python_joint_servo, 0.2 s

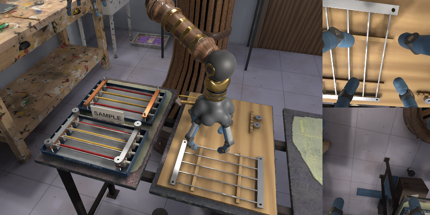R joints 85 65 -101 133 64 -100 -41, 462 -353 237, 0 0 -100, 0 100 0, 195, tips 0 -110 179, 109 0 179, 0 109 179, -109 0 179. L joints 1 70 102 80 -72 -75 -1, 564 678 100, -1 -1 -100, -8 -100 1, 100, tips 0 60 179, 60 0 179, 0 -60 179, -60 0 179. Torso joints 491. Camera 1049 1027 730, -48 -59 -65, -77 63 -1
right.servo_j([1.475, 1.128, -1.760, 2.321, 1.118, -1.738, -0.720])
right.gripper.move(0.195)
right.move_thumb(0.000, -0.110, 0.179)
right.move_index(0.109, 0.000, 0.179)
right.move_middle(0.000, 0.109, 0.179)
right.move_ring(-0.109, 0.000, 0.179)
left.servo_j([0.017, 1.215, 1.789, 1.403, -1.248, -1.317, -0.010])
left.gripper.move(0.100)
left.move_thumb(0.000, 0.060, 0.179)
left.move_index(0.060, 0.000, 0.179)
left.move_middle(0.000, -0.060, 0.179)
left.move_ring(-0.060, 0.000, 0.179)
torso.move(0.491)

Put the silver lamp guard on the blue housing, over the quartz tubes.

right.servo_j([1.474, 1.128, -1.759, 2.321, 1.119, -1.739, -0.719])
left.servo_j([0.086, 1.201, 1.761, 1.321, -1.248, -1.307, -0.042])
left.gripper.move(0.101)
left.move_middle(0.000, -0.059, 0.179)
left.move_ring(-0.059, 0.000, 0.179)
